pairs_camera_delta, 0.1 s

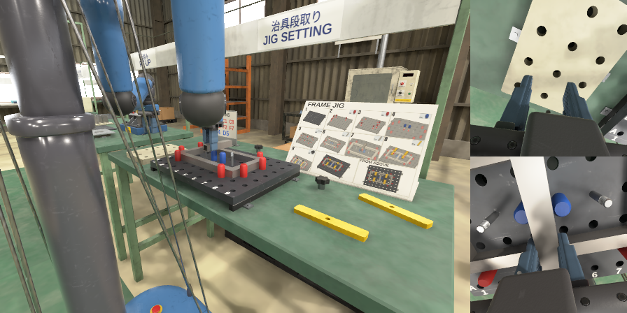R -90 -38 814, 0 96 27, 71 19 -68, 25. L -407 -126 1062, 0 96 28, 88 13 -46, 42. Base. Camera 306, 0 -96 -29

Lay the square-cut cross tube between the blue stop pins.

R: position x=-2 y=+4 z=+2 rotation rx=+0.2 ry=-0.8 rz=-0.2 grip=-25 | L: position x=+0 y=+0 z=+0 | base forward=+0 left=+0 turn_left=+0.0
